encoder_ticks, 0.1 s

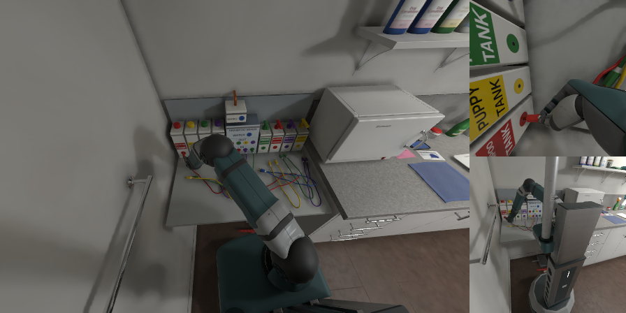R joints -30 61 85 -8 169, 693 358 900, 78 59 -20, -8 -23 -97, 0, tips 13 38 124, 17 52 126, 6 44 68. Torso joints 712. Base. Head -10 49. Camera 16 160 1661, 64 -11 -76, -17 -99 0
1705,2748,3012,1955,3966,0,13,38,124,17,52,126,6,44,68,712,0,0,2048,1938,2609

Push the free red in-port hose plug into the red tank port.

1703,2754,2997,1962,3968,0,16,45,122,17,44,123,6,44,69,712,0,0,2048,1936,2609
